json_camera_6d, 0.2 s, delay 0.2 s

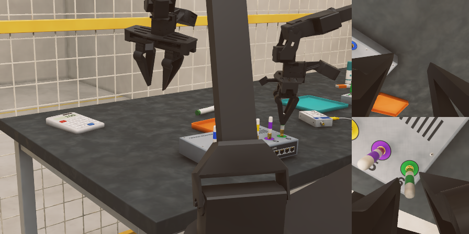R 256 4 1108, -1 96 27, 14 -27 95, 21. L -38 -73 967, -5 90 44, -85 -27 46, 36. Camera 376, 2 -97 -26
{"right": {"position": [0.256, 0.004, 1.108], "rotation": [-0.990, -0.052, 0.131, 0.140, -0.266, 0.954], "gripper": 0.021}, "left": {"position": [-0.038, -0.073, 0.967], "rotation": [-0.532, 0.346, -0.773, -0.845, -0.275, 0.459], "gripper": 0.036}}

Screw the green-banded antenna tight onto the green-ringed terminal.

{"right": {"position": [0.256, 0.004, 1.107], "rotation": [-0.829, -0.163, 0.535, 0.559, -0.213, 0.801], "gripper": 0.000}, "left": {"position": [-0.038, -0.073, 0.967], "rotation": [-0.532, 0.346, -0.773, -0.845, -0.274, 0.459], "gripper": 0.036}}
